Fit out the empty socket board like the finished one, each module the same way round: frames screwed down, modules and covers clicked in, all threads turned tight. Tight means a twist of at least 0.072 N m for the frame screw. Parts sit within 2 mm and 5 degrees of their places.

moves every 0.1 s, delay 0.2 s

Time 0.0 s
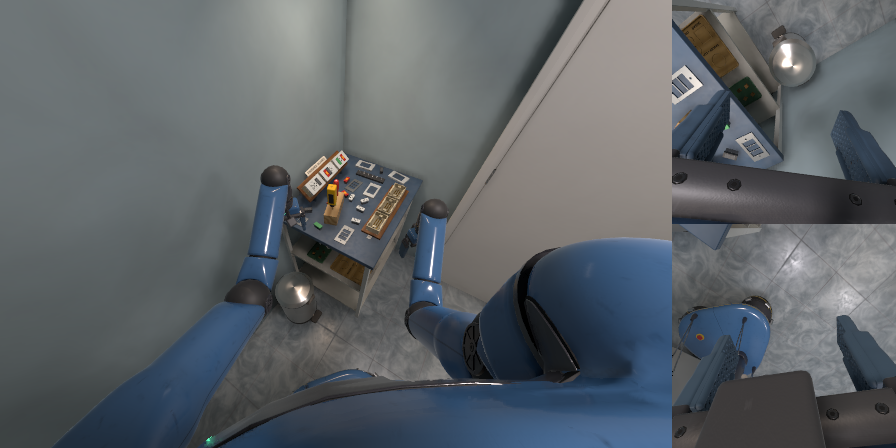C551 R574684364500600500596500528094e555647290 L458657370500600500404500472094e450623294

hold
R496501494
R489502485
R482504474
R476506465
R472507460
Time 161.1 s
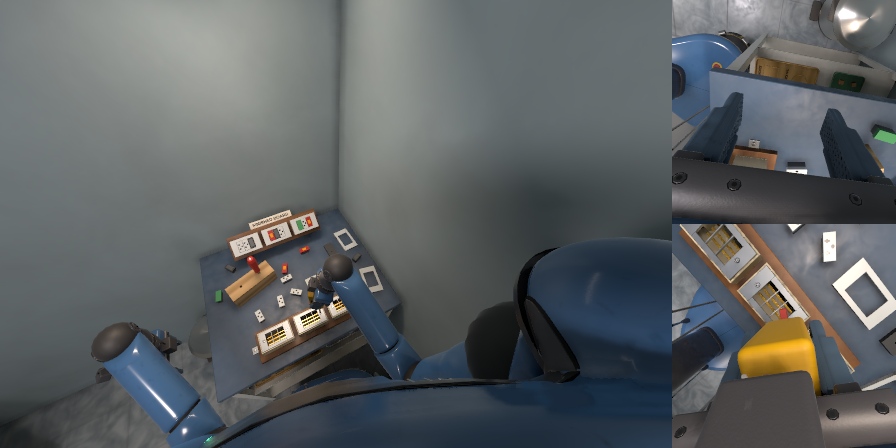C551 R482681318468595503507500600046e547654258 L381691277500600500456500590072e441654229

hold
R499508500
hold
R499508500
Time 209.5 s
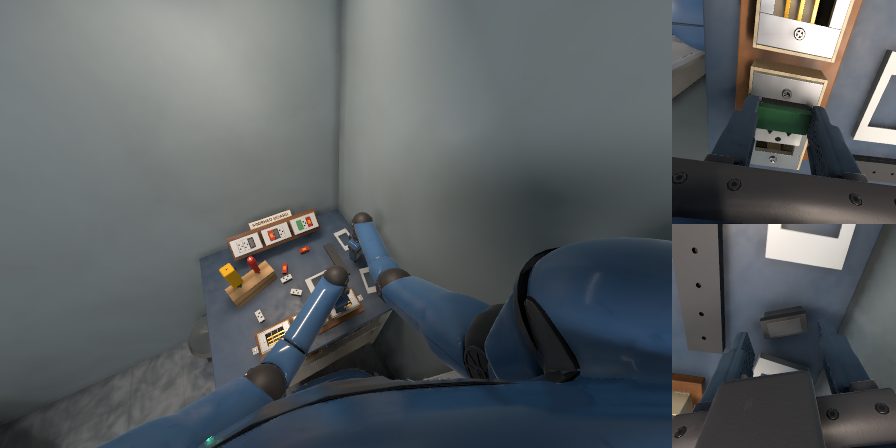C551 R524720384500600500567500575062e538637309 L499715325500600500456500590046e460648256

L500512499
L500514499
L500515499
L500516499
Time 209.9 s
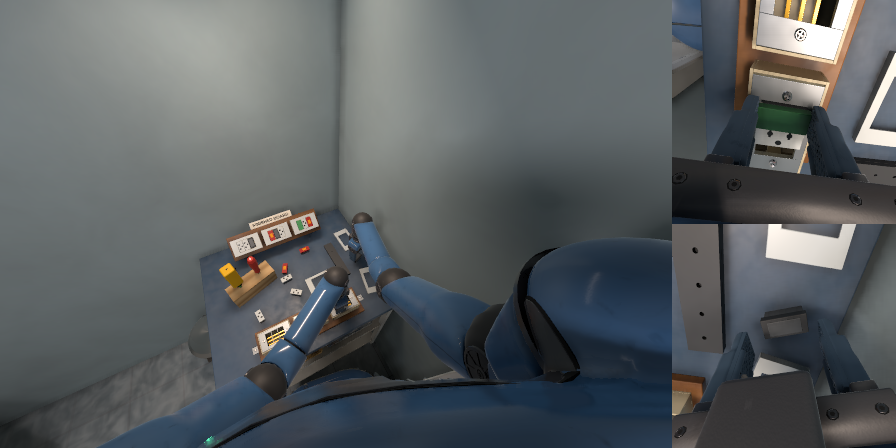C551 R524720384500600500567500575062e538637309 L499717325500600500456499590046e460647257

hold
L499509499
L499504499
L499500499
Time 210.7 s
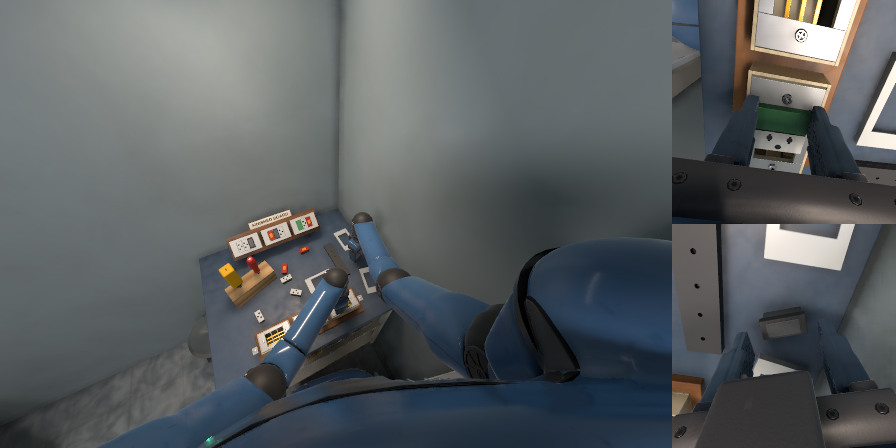C551 R524720384500600500567500575062e538637308 L499718324500600501456499590046e460648255

R500506499
R500513499
R500515500
R500513500
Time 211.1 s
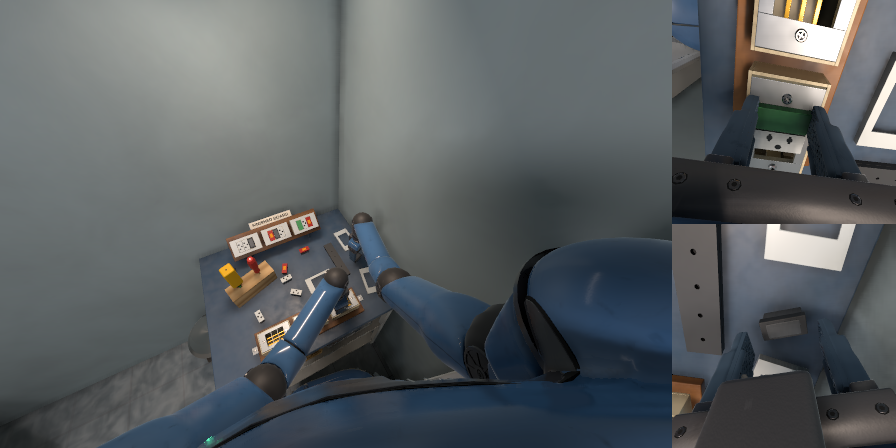C551 R524723384500600500567500575062e537636310 L499718325500600500456499590046e460647255

R500506499
R500501499
R500500498500500499475 L500496499500500500512
hold
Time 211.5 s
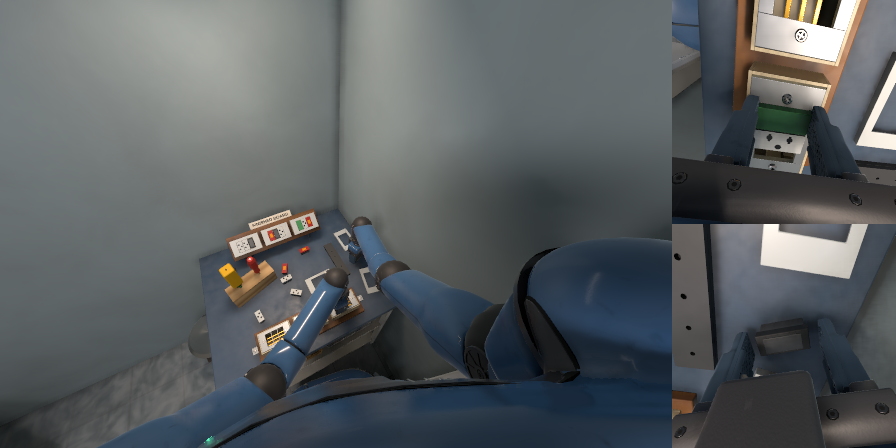C551 R524727384500600500567500575062e537634312 L499718324500600500456499590046e460647255

hold
hold
hold
hold
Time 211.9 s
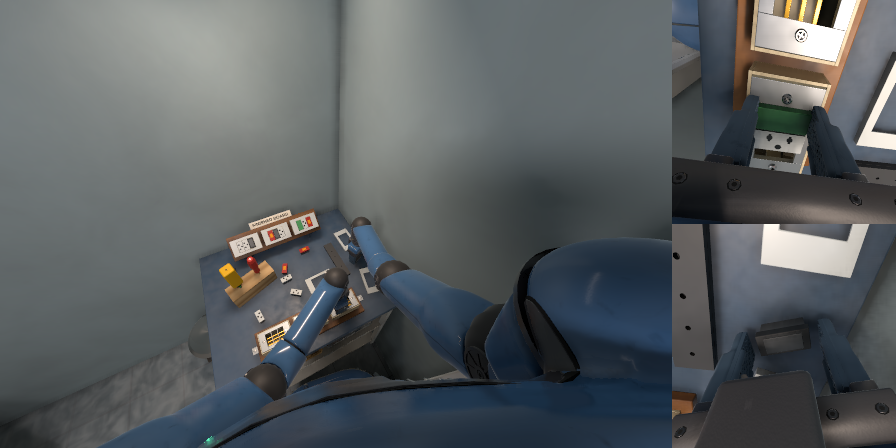C551 R524727384501600500567500575055e537634313 L499717325500600501456499590057e460647255

hold
hold
R497489496500498500500 L493496500499499500504
R492479489500494500500 L485491498
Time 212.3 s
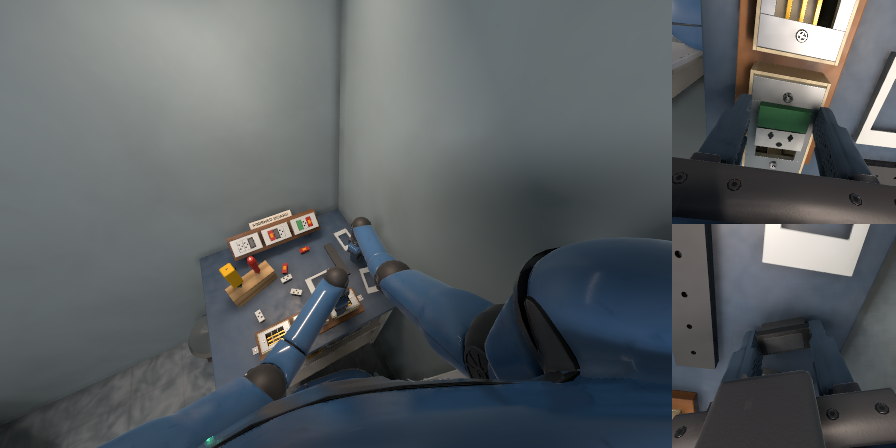C551 R524727384501600500567500575046e537634313 L499717325500600501456499590058e460648256

R484478476500487500500 L471492496500498500500
R477479465500481500500 L459496494500497500500
R472484458500480500500 L451499494500497500500
R470489456499481500500 L448500495500497500500
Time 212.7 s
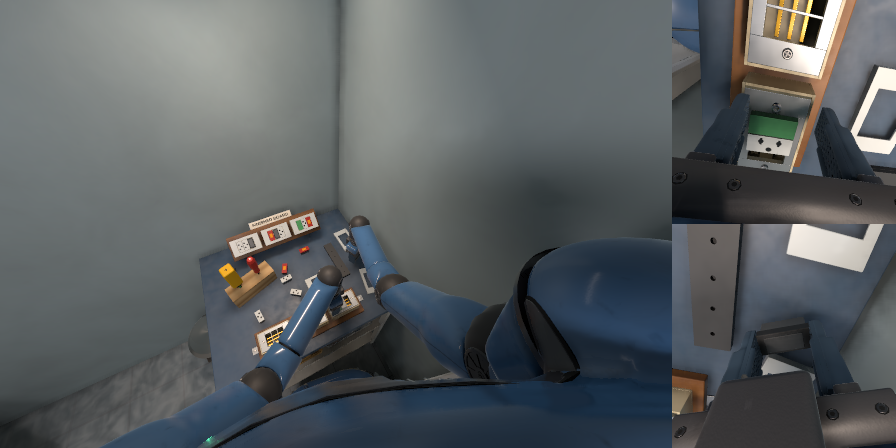C551 R519719377500600500555499583046e536643298 L490714324500600500454500589062e454650251

R470493456499481500500 L447500495500496500500
R470495456499481500500 L448500496500496501500
R470495456499480501500 L448500495500496501500
R470495456500479501500 L447500494500496500500
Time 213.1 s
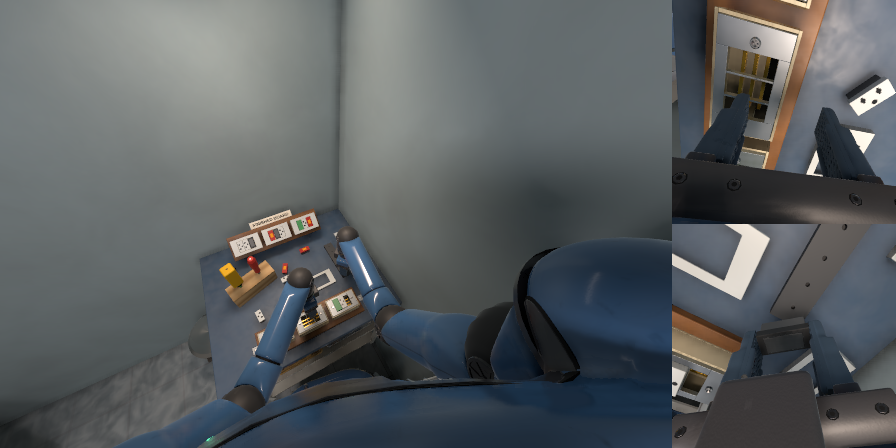C551 R506715358501600501529499596046e536649283 L467714322501600500449501586062e447652244

R470495455500479500500 L447501495500497500500
R470495455499480500500 L447502495500497501500
R470495456499483500500 L449504495500497501500
R470496457500485500500 L453508496500497501500
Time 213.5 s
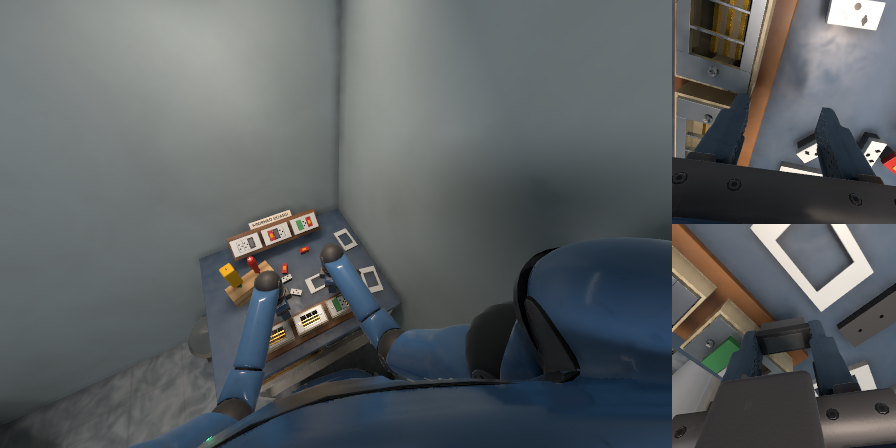C551 R493712339501600501498499600046e537652271 L444714320501600500445501583062e443653240

R471497458500484501500 L465512497500497501500
R473499460499483501500 L478514498
R481501471499484500500 L490509499500499501500
R489502483499486500500
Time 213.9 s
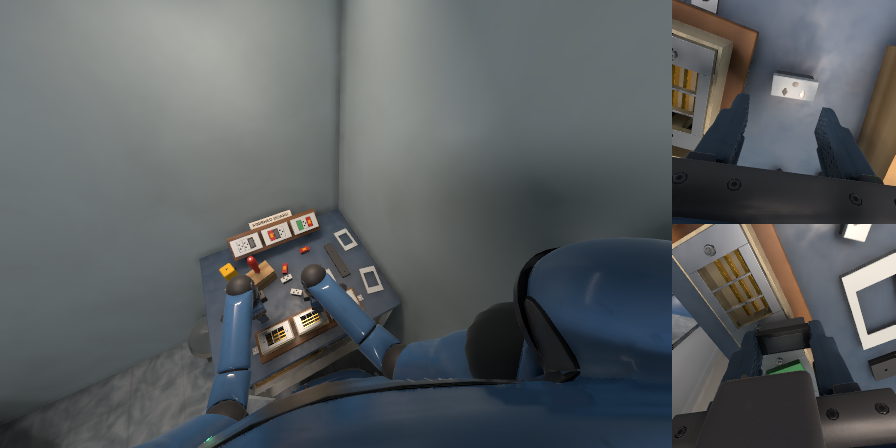C551 R480711320500600501473499596046e539653265 L426719318501600500441501581062e441653240

R494502492499492501500
R497501497500497501500
R499500500500499500500
hold
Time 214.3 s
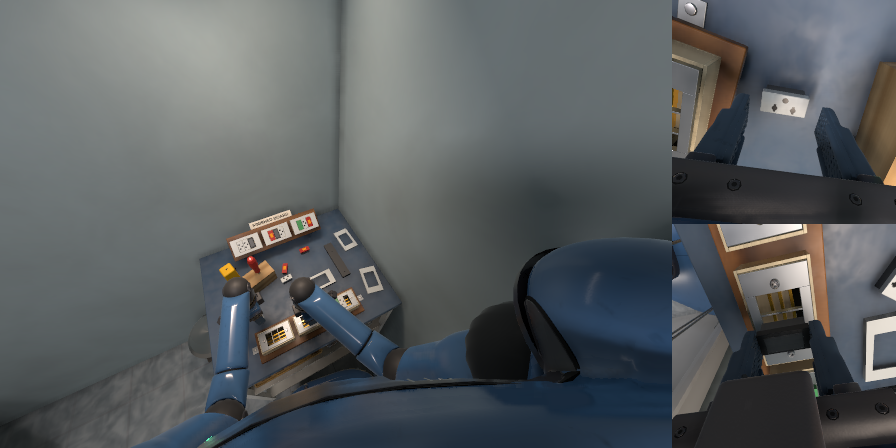C551 R475712313500600500457500590046e539653264 L424720318500600500440500580062e441653240

hold
hold
R501502500
R502505500
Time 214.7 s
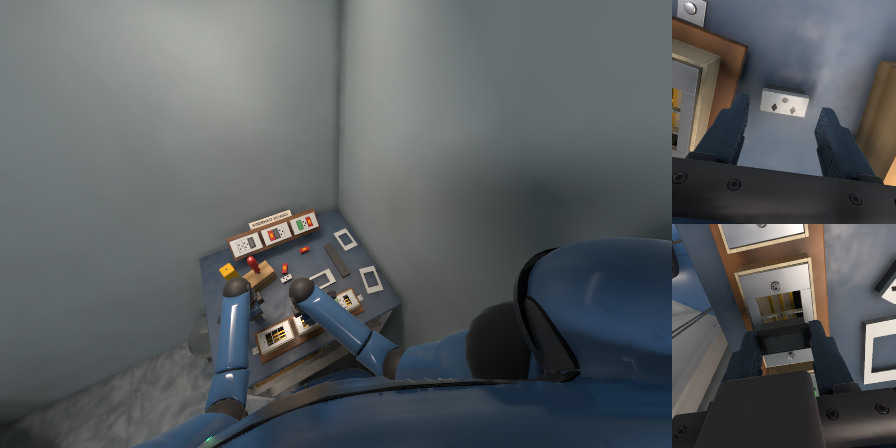C551 R475712313500600500456500590046e538653264 L424720318500600500440500580062e441653240

R502506500
R500506500
R500506500
R500506500
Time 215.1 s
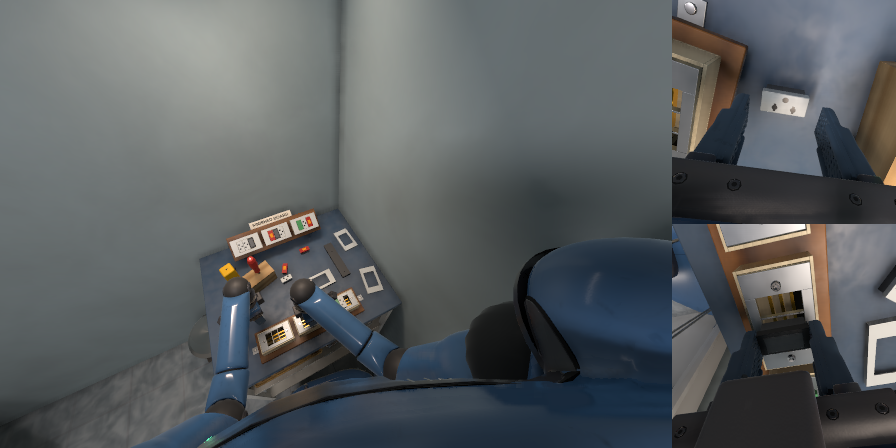C551 R475714313500600500457500590046e538653264 L424720318500600500440500580062e441653240

hold
hold
R501507500
R501512500
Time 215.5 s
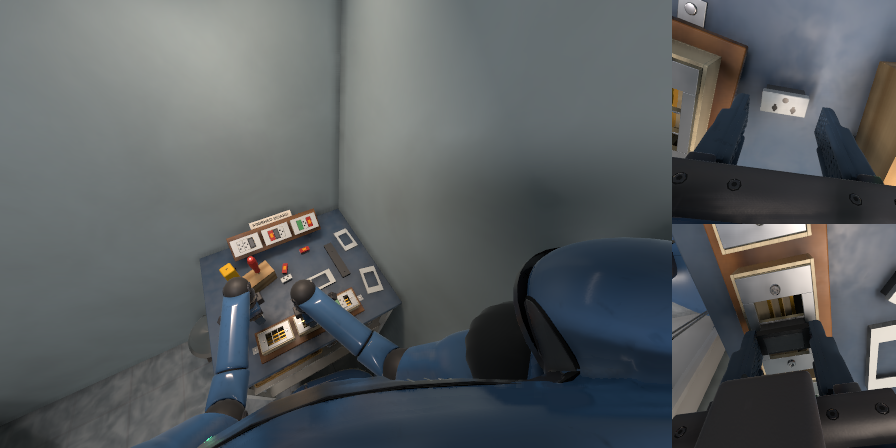C551 R475715313500600500457500590046e539653264 L424720318500600500440500580062e441653240

R501515499
R501516499
R501517499
hold
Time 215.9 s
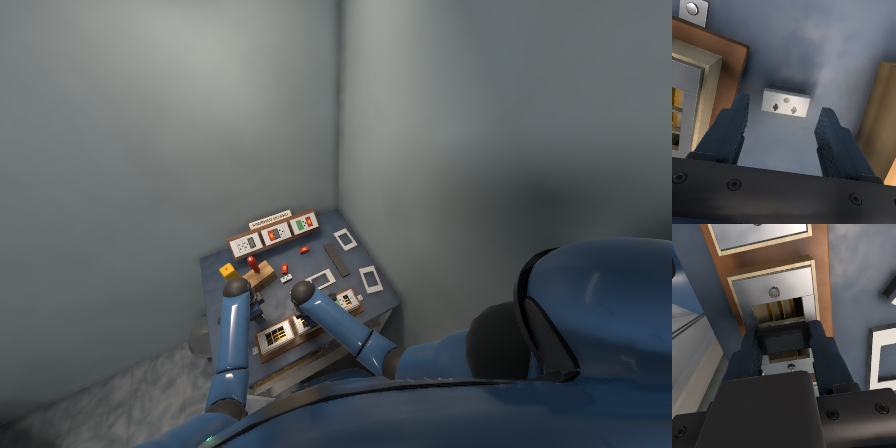C551 R475718314500600501457499590046e538653265 L424720318500600500440500580062e440653241

R501509499
R501505499
R501501499
R501497499
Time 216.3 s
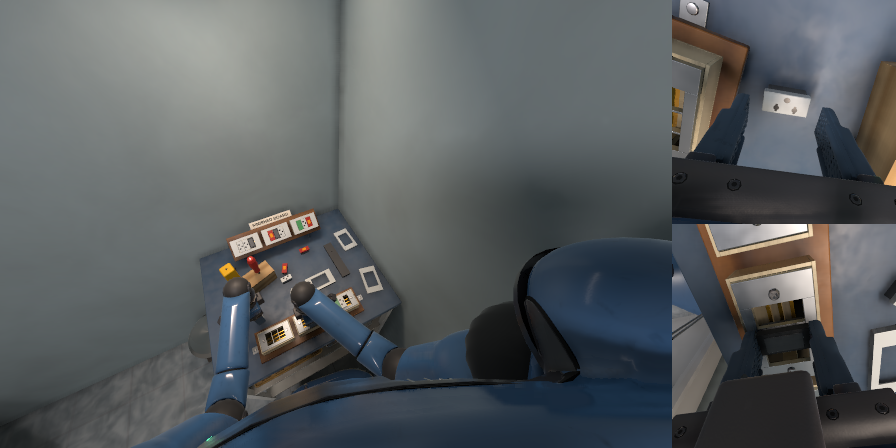C551 R475718313500600501457499590046e538653264 L424720318500600500440500580062e441653240

hold
hold
hold
L500507500
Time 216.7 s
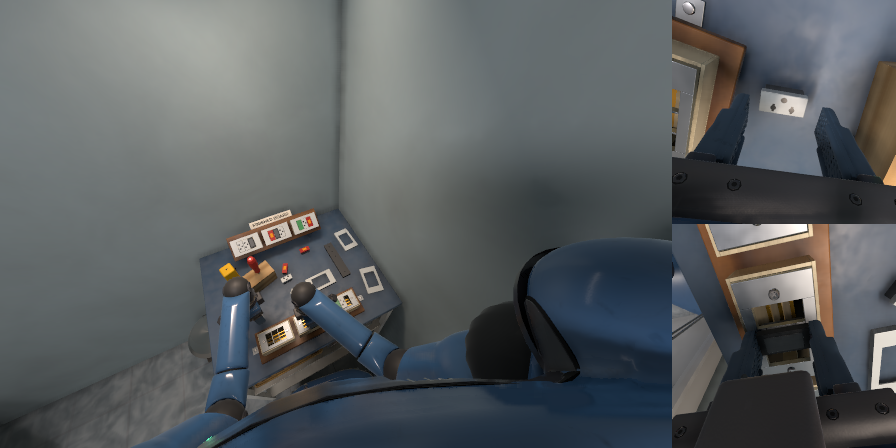C551 R476718313500600501457499590046e539653263 L424720317500600500440500580062e441653240

L500514500
R501496499 L500515500
L501513500
L501507499
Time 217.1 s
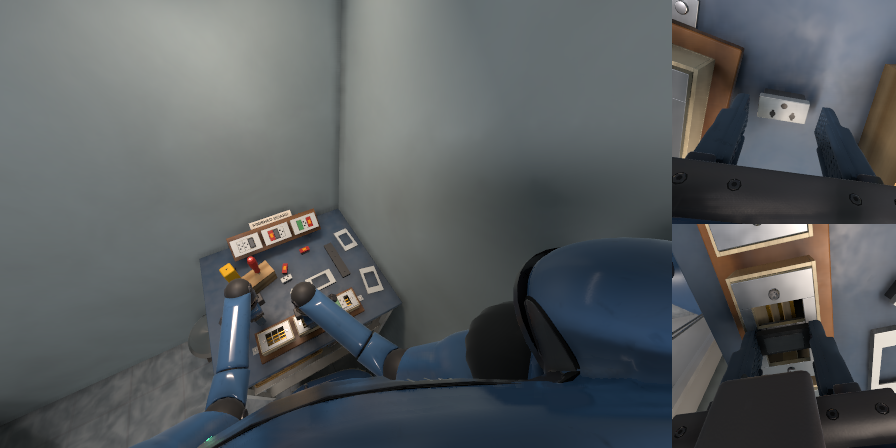C551 R476718313500600501457499590046e539653263 L424725318500600499440500580062e441653241

L501502499501500500500
hold
R501496499499500500512 L500499499500500500475
hold
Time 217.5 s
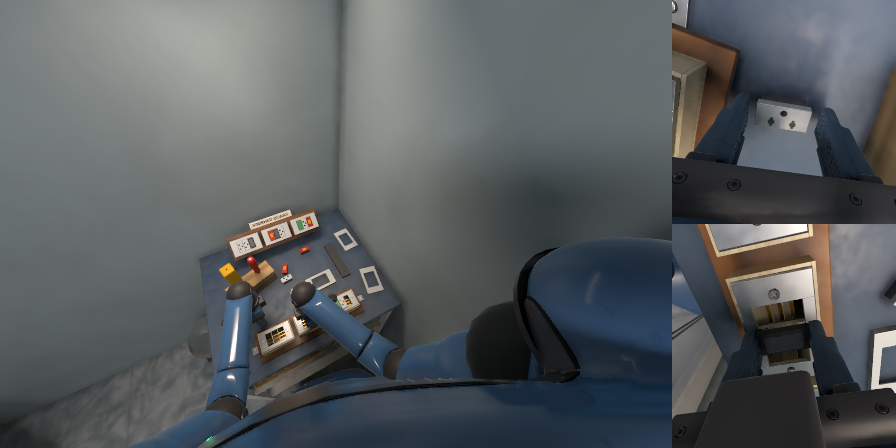C551 R476718313500600501457499590046e539653263 L425727318500600500440500580062e441653241

hold
hold
hold
hold
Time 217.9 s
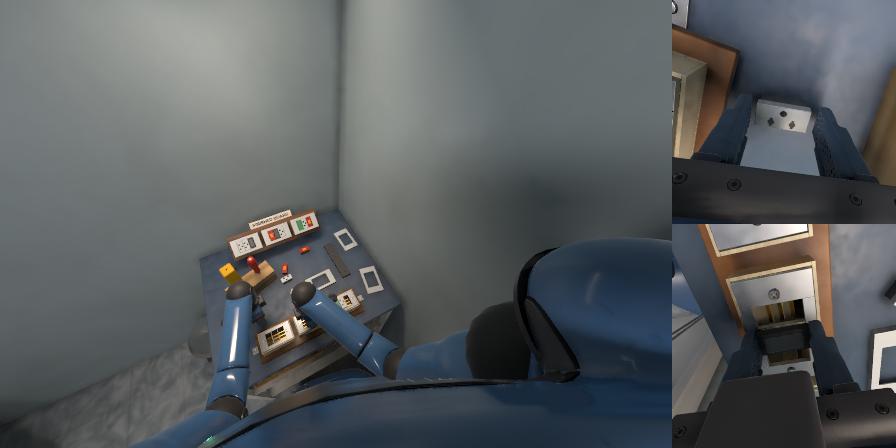C551 R476718313500600500457500590058e539653264 L424727318500600500440500580046e441653241

hold
hold
hold
R499495501500498500504 L502490498
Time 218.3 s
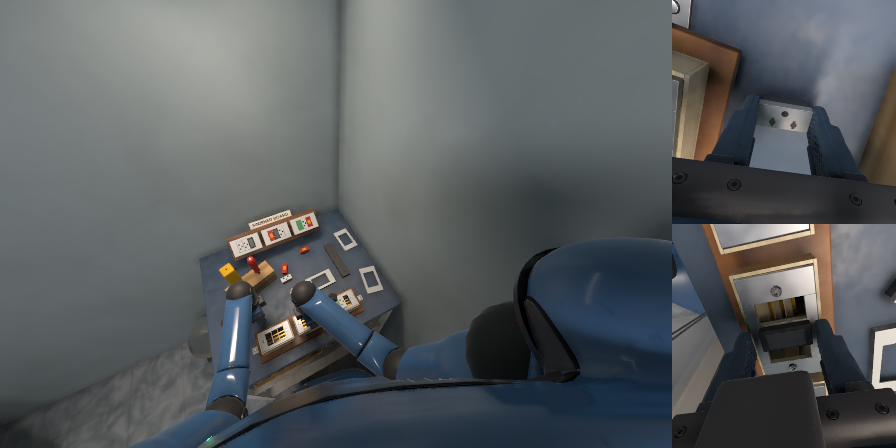C551 R476717313500600500457500590058e539653264 L424727318500600500440500580046e441653241

R498490503500495500500 L503482496500499500500
R494489511500489500500 L503484496500492500500
R488493520500482500500 L502490497500484500500
R484498527500476500500 L502493497500476500500
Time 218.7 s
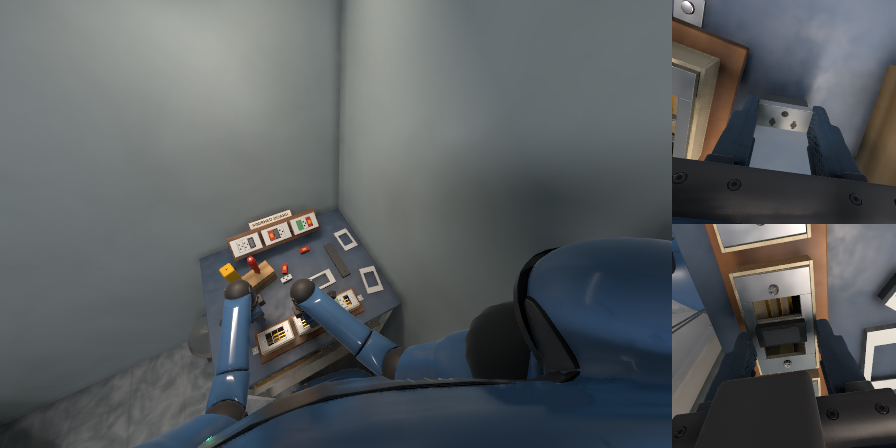C551 R475715314500600500451500587062e538653264 L425722317500600500438500579046e441653239

R481502531501472500500 L503493496500470500500
R480506533501470500500 L504493495500468500500
R480510534500470500500 L504492494500468500500
R481511532500471500500 L505492492500467499500
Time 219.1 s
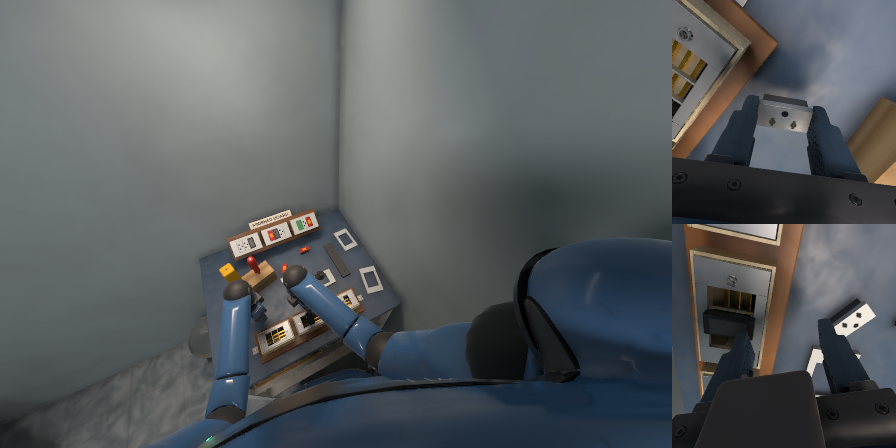C551 R466715328500600500419500558062e526649275 L427718315500600500410500544046e442653236

R483510528501474500500 L506493492500467499500
R487508522501479500500 L506493492500467500500
R491505515501485501500 L506493490500467500500
R495502508500492501500 L507493489500467500500
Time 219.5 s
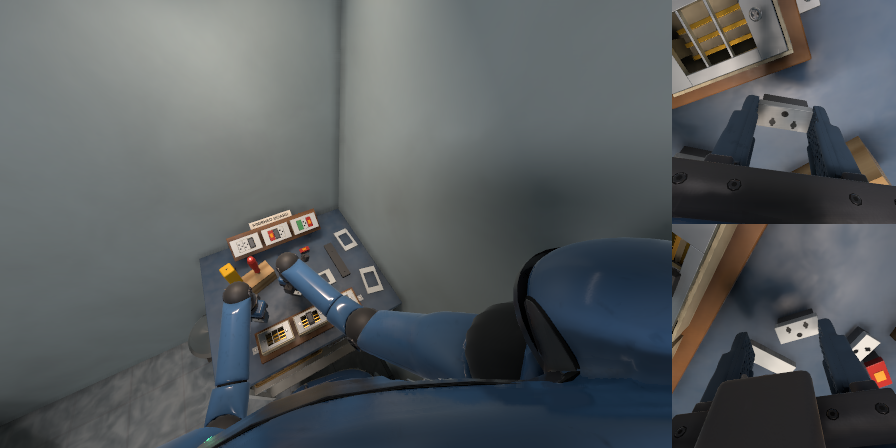C551 R459720341501600500403501523062e515642287 L429715311500600500400500495046e443654232

R499500502500498500500 L508493489500467500500
L509494488500467500500
L509494487500467500500
L508494488500467500500
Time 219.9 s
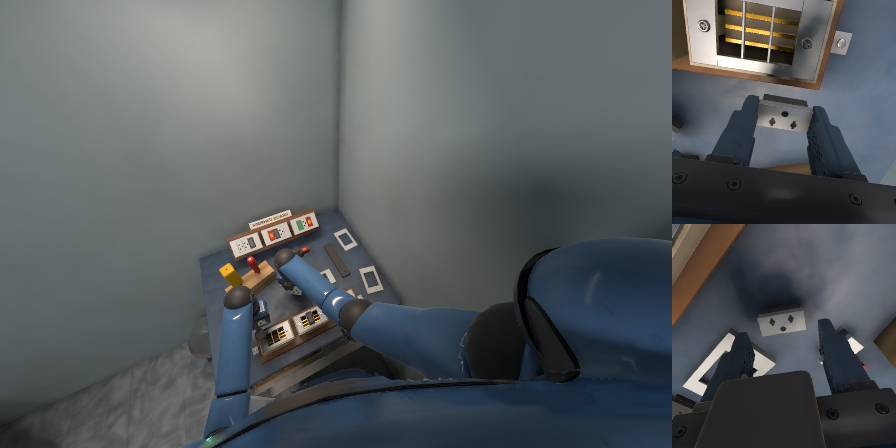C551 R458720343500600500401500516062e513641290 L432712307500600501412500453046e443654228

L508495489500467500500
L507496489500467499500
L507497490500467499500
L507498491500467500500
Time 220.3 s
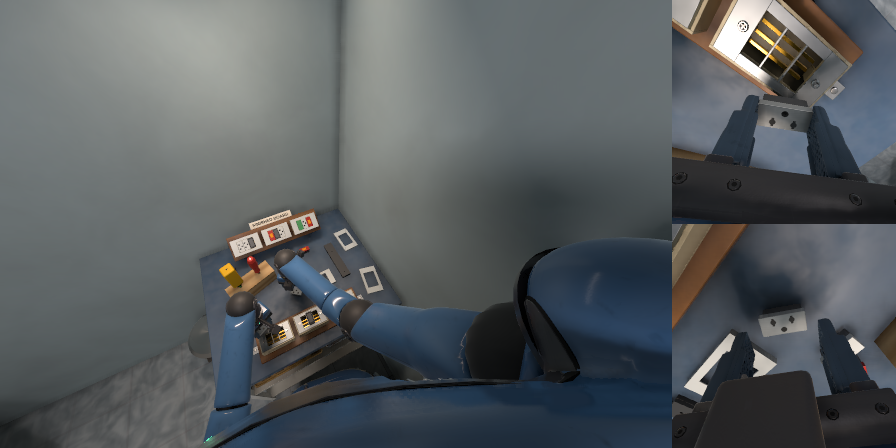C551 R458720343500600500401500516062e514641289 L436710301500600501451500413046e444654222

L506498492500467500500
L504499493500467500500
L504501494499468500500
L503501495500469500500
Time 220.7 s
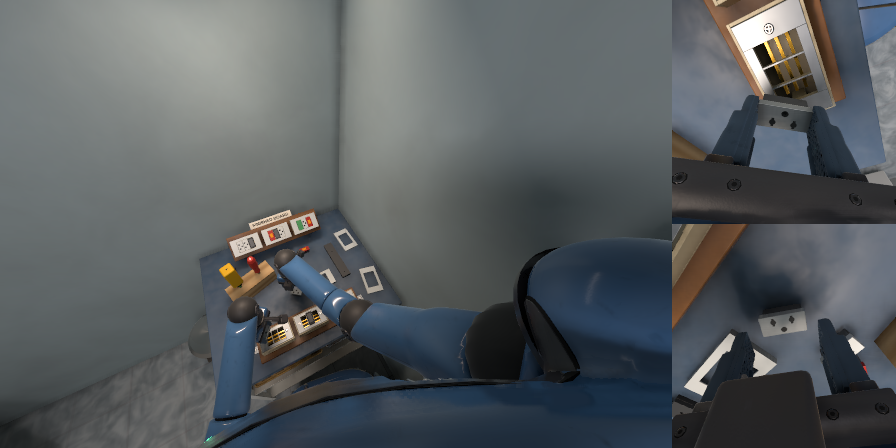C551 R458720343500600500401500516062e514641289 L438709298500600500500500400046e444653218

L503502496500472500500
L502503497500480500500
L502505498500488500500
L501504498500494500500
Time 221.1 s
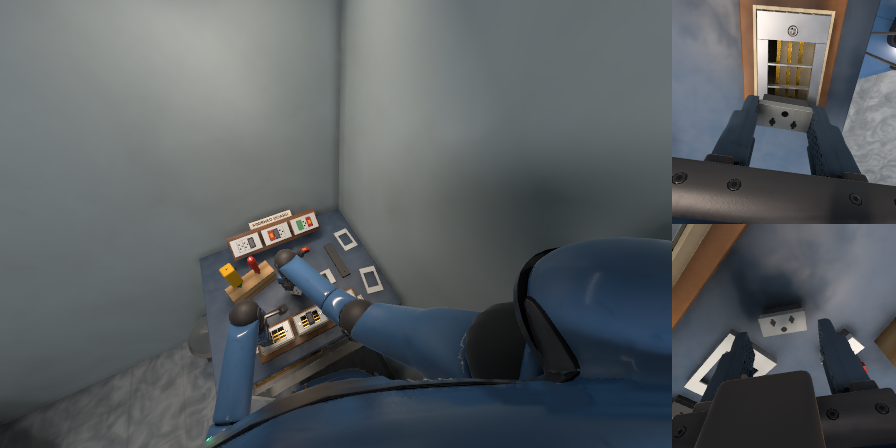C551 R458720343500600500401500516062e514641289 L439710296500600500539500408046e444653216

hold
L500500500
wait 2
L500502500
L501504500
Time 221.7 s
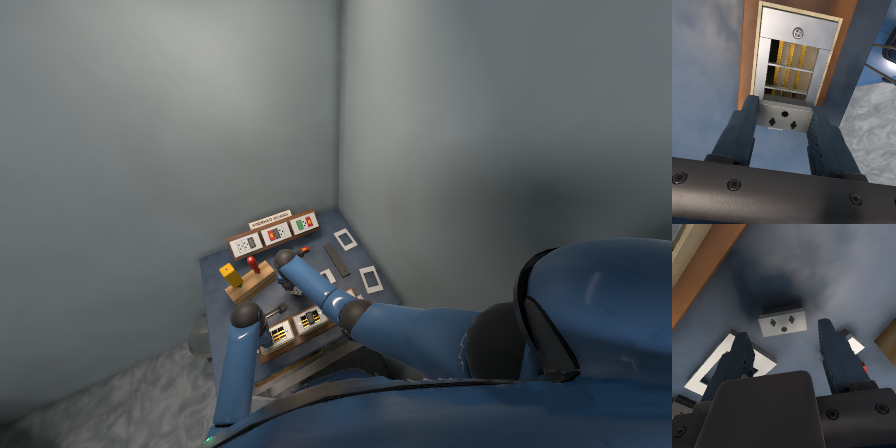C551 R458720343500600500401500516062e514641289 L440712296500600500544500410046e444653216

L501505500
L500506500
L500506500
L500506500
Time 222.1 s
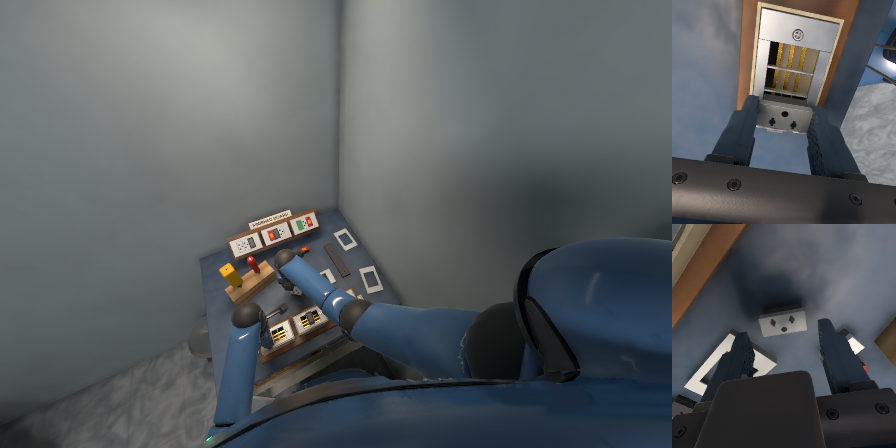C551 R458720343500600500401500516062e514641289 L440713296500600500544500410046e444653216

hold
hold
L500506499
L500512499
